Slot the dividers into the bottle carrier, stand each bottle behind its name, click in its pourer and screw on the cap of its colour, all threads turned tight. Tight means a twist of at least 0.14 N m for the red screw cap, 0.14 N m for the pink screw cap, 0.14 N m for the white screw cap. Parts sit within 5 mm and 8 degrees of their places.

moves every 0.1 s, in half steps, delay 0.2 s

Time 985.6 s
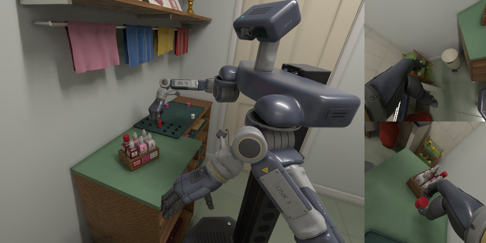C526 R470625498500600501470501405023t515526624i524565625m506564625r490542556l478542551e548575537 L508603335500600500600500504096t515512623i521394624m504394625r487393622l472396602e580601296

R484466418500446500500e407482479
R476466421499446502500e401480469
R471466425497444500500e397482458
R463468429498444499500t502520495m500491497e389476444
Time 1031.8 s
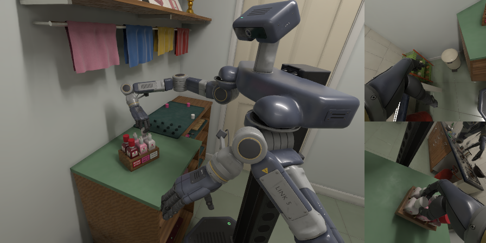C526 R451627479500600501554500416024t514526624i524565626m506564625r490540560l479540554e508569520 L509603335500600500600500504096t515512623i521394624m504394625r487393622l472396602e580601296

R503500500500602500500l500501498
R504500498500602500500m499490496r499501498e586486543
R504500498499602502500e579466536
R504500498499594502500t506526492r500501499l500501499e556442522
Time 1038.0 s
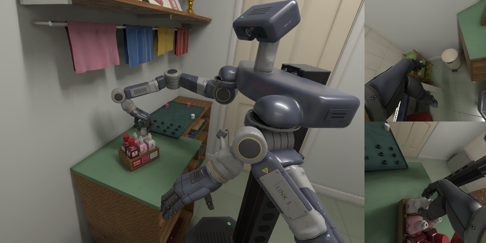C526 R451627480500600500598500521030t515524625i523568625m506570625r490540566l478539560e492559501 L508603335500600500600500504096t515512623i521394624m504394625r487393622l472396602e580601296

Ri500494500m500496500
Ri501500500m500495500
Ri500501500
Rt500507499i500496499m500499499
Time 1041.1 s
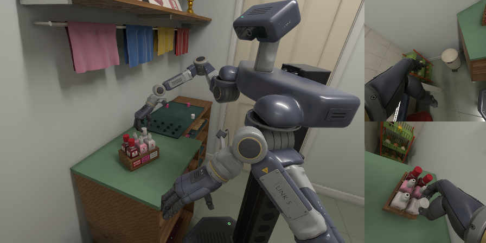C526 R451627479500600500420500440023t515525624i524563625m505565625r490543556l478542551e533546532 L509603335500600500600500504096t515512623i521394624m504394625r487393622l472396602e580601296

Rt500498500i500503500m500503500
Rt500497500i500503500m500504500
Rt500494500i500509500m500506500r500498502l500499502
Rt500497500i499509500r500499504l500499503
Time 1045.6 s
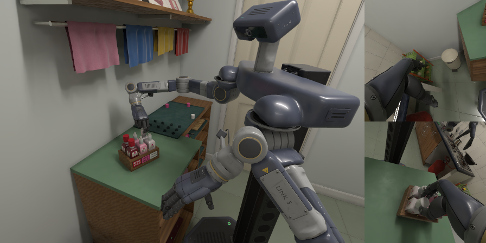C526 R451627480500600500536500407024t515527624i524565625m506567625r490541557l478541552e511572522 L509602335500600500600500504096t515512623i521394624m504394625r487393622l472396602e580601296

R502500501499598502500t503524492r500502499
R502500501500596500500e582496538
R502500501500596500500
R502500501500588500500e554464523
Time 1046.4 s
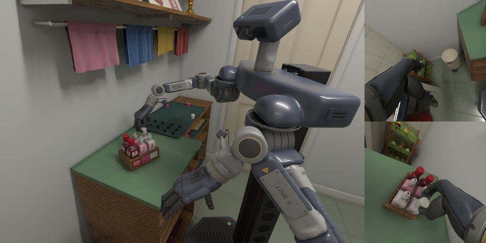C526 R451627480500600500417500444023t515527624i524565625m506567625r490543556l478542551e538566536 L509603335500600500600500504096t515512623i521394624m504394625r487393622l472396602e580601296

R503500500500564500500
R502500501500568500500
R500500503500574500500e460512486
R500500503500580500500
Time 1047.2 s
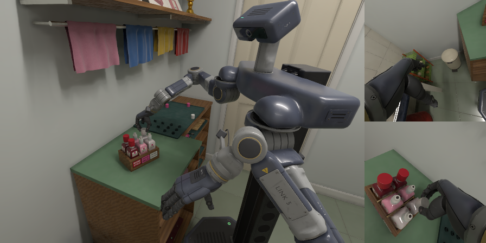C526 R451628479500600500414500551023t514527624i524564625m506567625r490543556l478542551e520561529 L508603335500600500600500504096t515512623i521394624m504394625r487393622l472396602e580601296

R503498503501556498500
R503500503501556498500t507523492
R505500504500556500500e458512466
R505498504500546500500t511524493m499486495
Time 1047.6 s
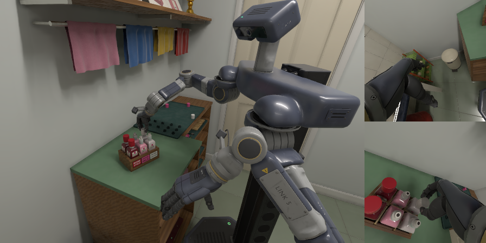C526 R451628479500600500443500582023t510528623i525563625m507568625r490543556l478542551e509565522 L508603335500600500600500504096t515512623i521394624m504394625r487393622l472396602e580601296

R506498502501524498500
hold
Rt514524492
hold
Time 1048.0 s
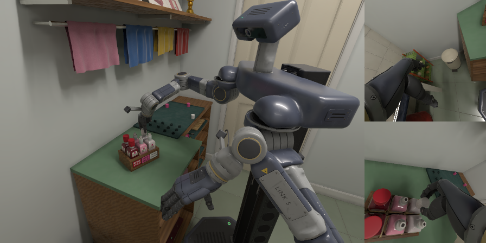C526 R451628479500600500461500592023t509528624i525563625m507568626r490543556l478542551e505566518 L508603335500600500600500504096t515512623i521394624m504394625r487393622l472396602e580601296

R505500504500492500500
R505500504500472500500t515524491
R505498504500458500500
R503498503500452500500e534484528
R500500503500452500500t510524492i496488496
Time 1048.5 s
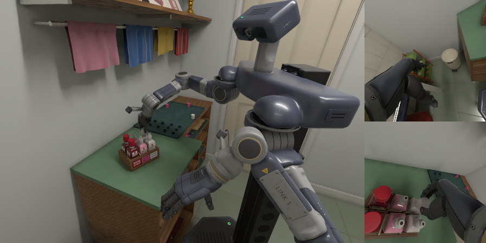C526 R451628479500600500445500584023t515527624i525564625m507567625r490543556l478542551e509565521 L509603335500600500600500504096t515512623i521394624m504394625r487393622l472396602e580601296

R502498501500452500500
R502498501500460500500
R502498501499480502500t501524492i498486496m500491496
hold
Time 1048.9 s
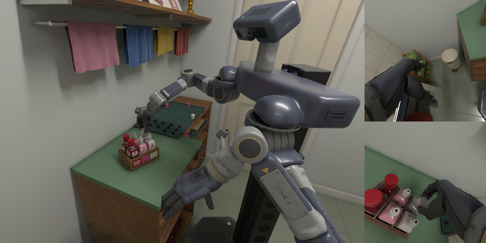C526 R451628480500600501422500562023t522527624i523566625m506564625r490543556l478542551e517563527 L509603335500600500600500504096t515512623i521394624m504394625r487393622l472396602e580601296

R501498498500500500500t497524492
hold
Rt496524492
hold
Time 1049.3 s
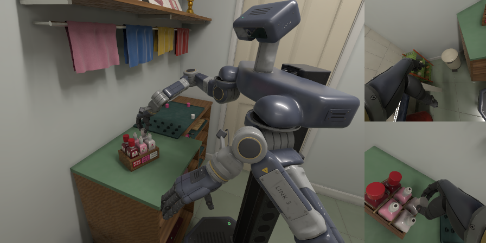C526 R451628480500600500419500558023t522527624i523566625m506564625r490543556l478542551e518563528 L508603335500600500600500504096t515512623i521394624m504394625r487393622l472396602e580601296

hold
R503496500t497523492
hold
hold
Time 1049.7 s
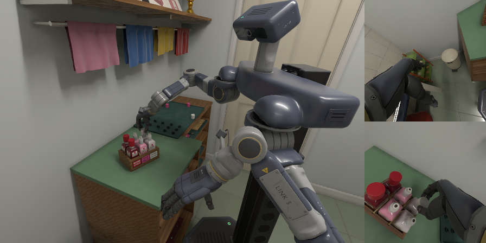C526 R451628480500600500419500558023t520527624i523566625m506565625r490543556l478542551e518563528 L508603335500600500600500504096t515512623i521394624m504394625r487393622l472396602e580601296

hold
hold
R503498500500518500500e480498486
R503498500500536500500t499523493i498487496
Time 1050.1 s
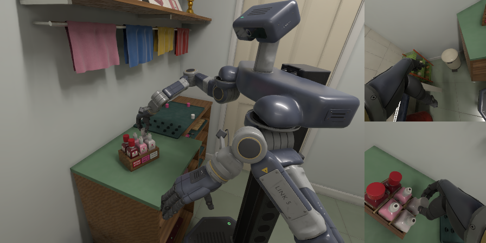C526 R451628480500600500419500558023t517527624i523566625m506566625r490543556l478542551e518563528 L508603335500600500600500504096t515512623i521394624m504394625r487393622l472396602e580601296

R501496498500526500500
hold
R502498501500502500500
hold
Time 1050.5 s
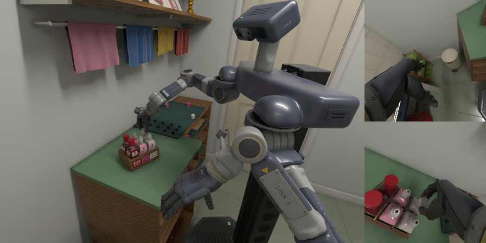C526 R451628479500600500430500571023t514527624i523565625m506566625r490543556l478542551e513563525 L508603335500600500600500504096t515512623i521394624m504394625r487393622l472396602e580601296

hold
Rt502518495i499491497m500491497
Rt501506499i500497499m500497499
Rt500499500i500501500m500501500
Rt500498500i499502500m500502500
Rt500497500i499503500m500503500
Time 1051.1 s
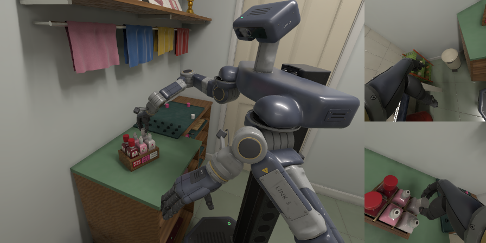C526 R451627479500600500430500572027t514525624i524566625m506568625r490543556l478542551e513563525 L508603335500600500600500504096t515512623i521394624m504394625r487393622l472396602e580601296

R503498500t500496500i500504500m500504500
Rt500494500i500508500m500507500r500498504l500498504
Rt501495500m500505500r500499504l500499503
Rt501497500i500504500r500498507l501498506
Rl501500503
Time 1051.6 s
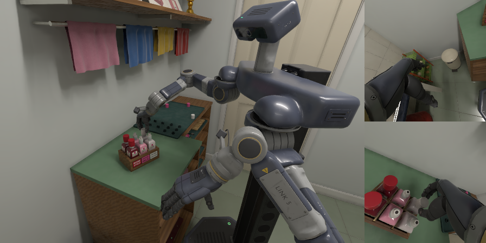C526 R451627479500600500430500572040t514519624i523574625m506575625r490542559l478540553e513563525 L509603335500600500600500504096t515512623i521394624m504394625r487393622l472396602e580601296

Rr500500504l500500503
Rr500500502l500500502e504538501
Rr500500502e510576500
Re512590494
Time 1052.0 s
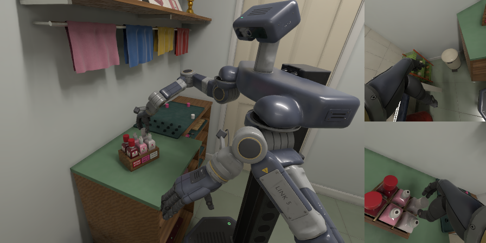C526 R451627479500600500430500571042t515518624i523575625m506575625r490541564l478540557e514566525 L509603335500600500600500504096t515512623i521394624m504394625r487393622l472396602e580601296

Rt500501500r500500502l501500501e513586490
Re514586483
Re513584477
Re511580470
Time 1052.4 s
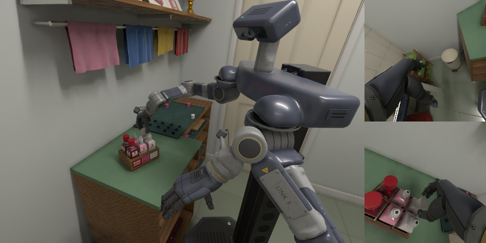C526 R451627479500600500430500571041t515519624i523575625m506575625r490541566l479540559e517586523 L509603335500600500600500504096t515512623i521394624m504394625r487393622l472396602e580601296

Rl500499501e510576465
Re511572460
Re511568455
Re511562452
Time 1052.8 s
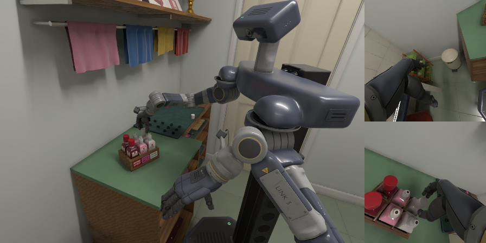C526 R451627479500600500430500571041t515519624i523575625m506575625r490541566l479539560e519602515 L509603335500600500600500504096t515512623i521394624m504394625r487393622l472396602e580601296

Re510558449
Re507554447
R502498501e507548447
Re507542444
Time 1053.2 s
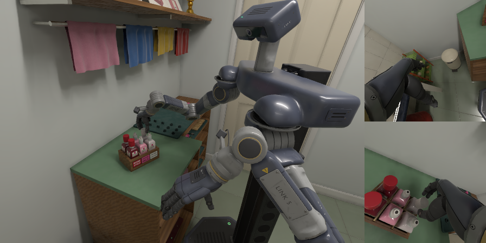C526 R451627479500600500430500571041t515519624i523575625m506575625r490541566l479539560e522615504 L509603335500600500600500504096t515512623i521394624m504394625r487393622l472396602e580601296

Re507538444
Re506534445
Re506528445
Re506524445
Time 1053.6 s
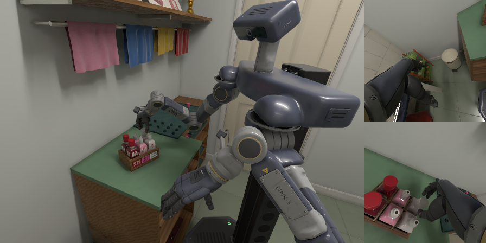C526 R451627479500600500430500571041t515519624i523575625m506575625r490541566l479539560e523624492 L509603335500600500600500504096t515512623i521394624m504394625r487393622l472396602e580601296

Re504522447
Re503518448
Re503514451
Re503512451
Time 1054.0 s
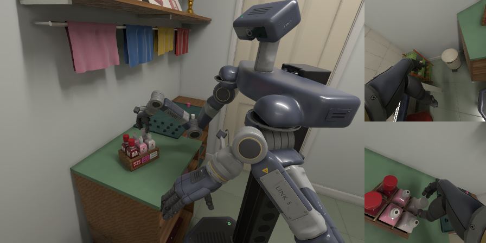C526 R451627479500600500430500571041t515519624i523575625m506575625r490541566l479539560e524629480 L509603335500600500600500504096t515512623i521394624m504394625r487393622l472396602e580601296

Re502510453
R502498501e501508454
R507482508e491500472
R513464516500498500500
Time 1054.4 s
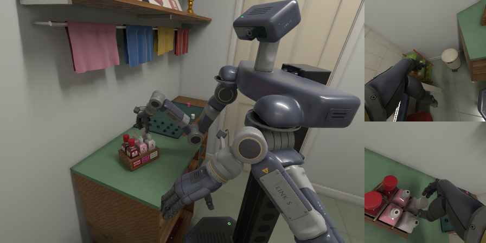C526 R451627479500600500430500571041t515519624i523575625m506575625r490541566l479539560e524631470 L509603335500600500600500504096t515512623i521394624m504394625r487393622l472396602e580601296

R527462543500494500500
R546472573500490500500
R558488588500486500500
R562504591500486500500
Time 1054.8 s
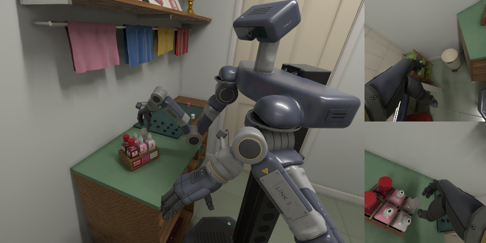C526 R455621486500600500428500569041t515519624i523575625m506575625r490541566l479539560e524630471 L508603335500600500600500504096t515512623i521394624m504394625r487393622l472396602e580601296

R562516591500486500500
R558522591500486500500
R558524591500486500500
R559524589500486500500
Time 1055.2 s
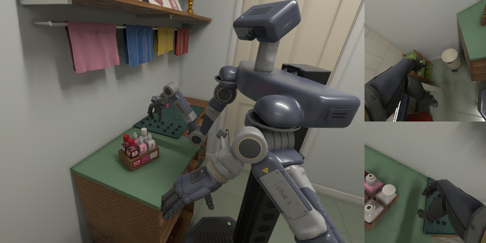C526 R468622506500600500421500561041t515519624i523575625m506575625r490541566l479539560e533633475 L509603335500600500600500504096t515512623i521394624m504394625r487393622l472396602e580601296

R561522590500486500500
R561522590500486500500
R559524589500488500500e516498528
R558524591503488500500
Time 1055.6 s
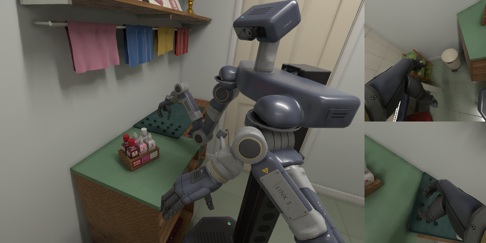C526 R481628526500600499415500552041t515519624i523575625m506575625r490541566l479539560e537634478 L509603335500600500600500504096t515512623i521394624m504394625r487393622l472396602e580601296

R560524592503486500500
R559522589500486500500
R561522587500486500500
R561524587501486498500
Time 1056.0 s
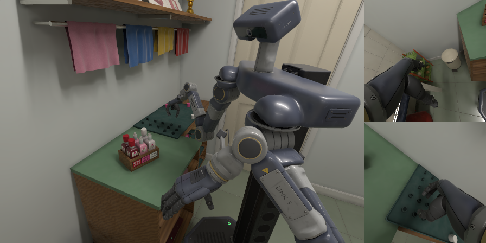C526 R494633546500600500410500543041t515519624i523575625m506575625r490541566l479539560e539632487 L509603335500600500600500504096t515512623i521394624m504394625r487393622l472396602e580601296

R559524589501486498500
R559522589502486501500
R561522590502488501500
R559522589501488498500
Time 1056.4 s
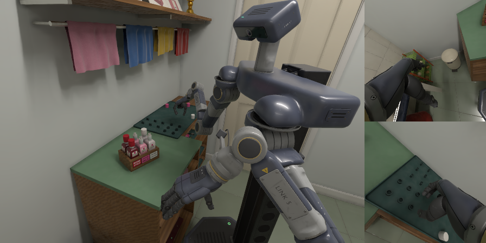C526 R506638566501600499406501533041t515519624i523575625m506575625r490541566l479539560e540627499 L508603335500600500600500504096t515512623i521394624m504394625r487393622l472396602e580601296

R559522589501486498500
R561524587500486500500
R557526582502488501500
R551526577503488500500
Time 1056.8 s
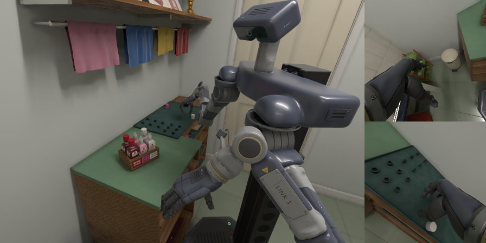C526 R519644586500600499403501523041t515519624i523575625m506575625r490541566l479539560e545616515 L509603335500600500600500504096t515512623i521394624m504394625r487393622l472396602e580601296

R542526565501490498500
R534526548501492498500
R521520528
hold
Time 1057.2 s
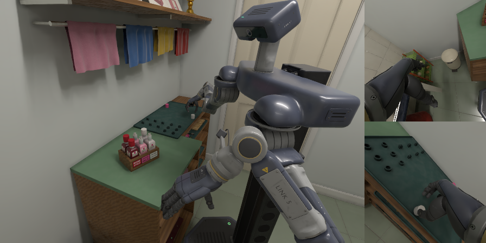C526 R530650602501600499401501515041t515519624i523575625m506575625r490541566l479539560e552601528 L509602335500600500600500504096t515512623i521394624m504394625r487393622l472396602e580601296

R500502500
hold
hold
R501512498
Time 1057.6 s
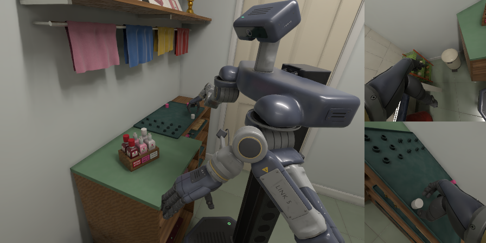C526 R531652604501600500401501514041t515519624i523575625m506575625r490541566l479539560e553599529 L509602335500600500600500504096t515512623i521394624m504394625r487393622l472396602e580601296

R501528498
R500534500500498503500
R498530499
R498516499500500500500
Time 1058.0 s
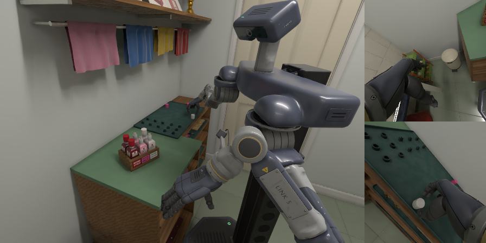C526 R531656604501600500401501513041t515519624i523575625m506575625r490541566l479539560e554598530 L509602335500600500600500504096t515512623i521394624m504394625r487393622l472396602e580601296

hold
R501498498
hold
Rt500504500i500496500m500495500
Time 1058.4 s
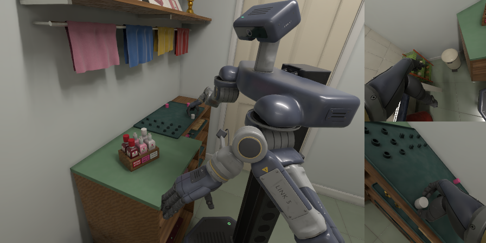C526 R531659604500600500401500513041t515519624i523575625m506575625r490541566l479539560e555597530 L509602335500600500600500504096t515512623i521394624m504394625r487393622l472396602e580601296

Rt500505500i500495500
Rt500505500i500495500m500495500
Rt500505500i500495500m500495500
Rt500504500i500495500m500495500
Rt500504500i500495500m500495500
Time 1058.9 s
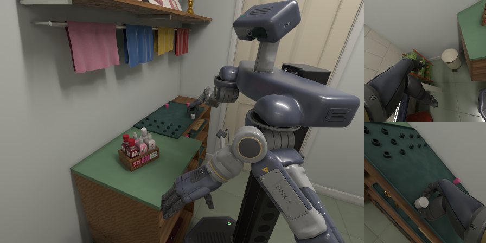C526 R531659604500600500401500513031t515524624i523570625m506570625r490541566l479539560e555597530 L509602335500600500600500504096t515512623i521394624m504394625r487393622l472396602e580601296

Rt500499500i500501500m500494500
Rt501510498i500496499m500496498r500500499l500501499
Rt502520494i499492497m500493496r500500497l501500497
Rt502521494i499491498l501500497
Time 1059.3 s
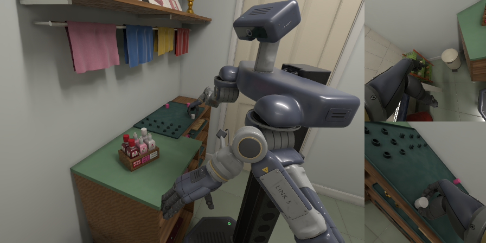C526 R531659604500600500401500513027t515524625i524567626m506565626r490541566l479539560e555597530 L509602335500600500600500504096t515512623i521394624m504394625r487393622l472396602e580601296

R500496497r500500497l501500497
R496478492500494500500t501518495i499490498m499491497r500500497l501500497
R492458481500486500500r500500497
R480446458500470500500i498490497r500500497l500500498
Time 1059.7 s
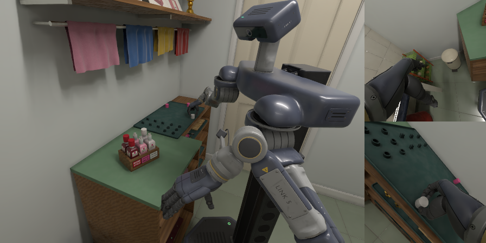C526 R531659604500600500401500512024t515527624i524567626m506566625r490541563l479539556e554598529 L509602335500600500600500504096t515512623i521394624m504394625r487393622l472396602e580601296

R466446431500452500500t502519495i498489497r500500497l500500498
R457452416500438500500t502522493i498488496m500489496l500501498
R457464414500436500500t503525492i498487496m500488496r500501497l500501498
R466476431499450502500t503526491m500488495
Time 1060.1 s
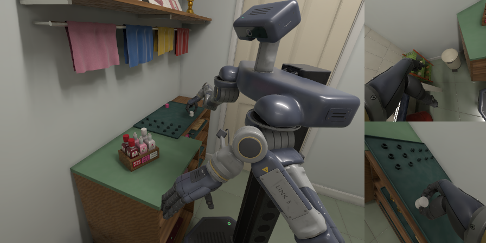C526 R525648593500600501401500485024t515527624i524566625m506565625r490540559l479539553e548604526 L509602335500600500600500504096t515512623i521394624m504394625r487393622l472396602e580601296

R478484451497466500500l500501499
R483488463497472500500r499501499
R484488466499474502500
R484488466500474500500e520508498
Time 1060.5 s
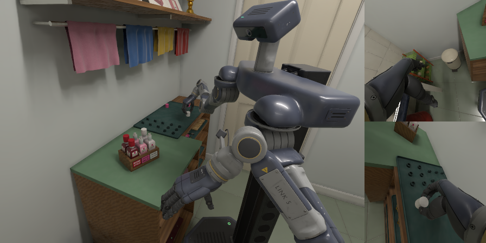C526 R518643580500600501412500452023t515527624i524566625m506565625r490541557l479540552e544607523 L508602335500600500600500504096t515512623i521394624m504394625r487393622l472396602e580601296

R482488462500472500500r500501499l500501499e553506504
R481488456500468500500e562500506
R479488452499466502500e552492509
R478486451497466500500e542486511
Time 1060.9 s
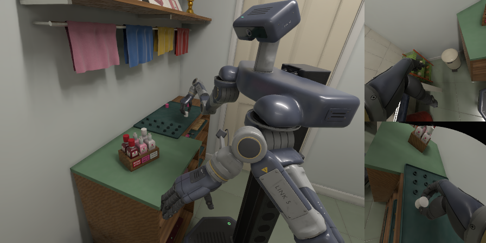C526 R514640572500600501424501435023t515527624i524566625m506565625r490542556l478541551e552608523 L508602335500600500600500504096t515512623i521394624m504394625r487393622l472396602e580601296

R471480441497458500500e537476517
R461476425499444502500e532464524
R457474414499436502500e519454528
R455474410499434502500e500450528
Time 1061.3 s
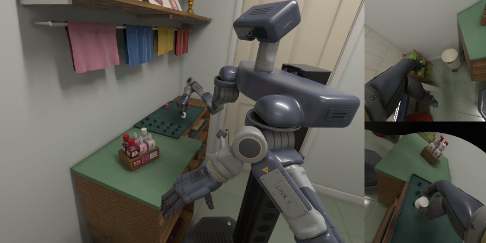C526 R507637560500600501448501414023t515527624i524566625m506565625r490542556l478542551e561603526 L509602335500600500600500504096t515512623i521394624m504394625r487393622l472396602e580601296

R453472408499432502500e483446527
R453472405497432500500e467442528
R453472405498432499500e450444524
R453472408499432502500e438442519
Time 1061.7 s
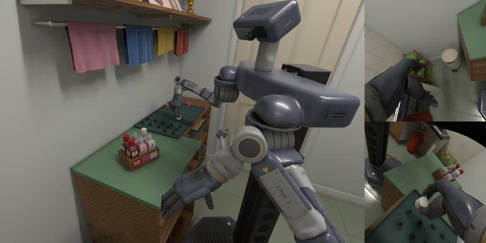C526 R497631540500600500497500400023t515527624i524566625m506565625r490542556l478542551e558592532 L509602335500600500600500504096t515512623i521394624m504394625r487393622l472396602e580601296

R452472410499432502500e427436513
R453472408499432502500e418430506
R453472408499432502500e406424496
R453472408500432500500e403420483
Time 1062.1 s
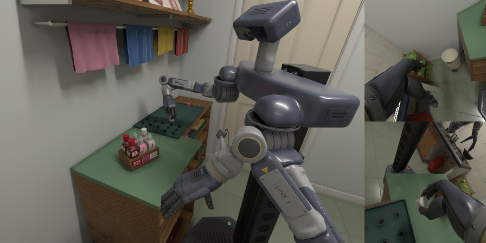C526 R485625517500600500553500415023t515527624i524566625m506565625r490542556l478542551e542578535 L508602335500600500600500504096t515512623i521394624m504394625r487393622l472396602e580601296

R453472408500432500500e399422470
R455470407499432502500e398424454
R455472410499432502500e397422437
R455474410500434500500e398426420
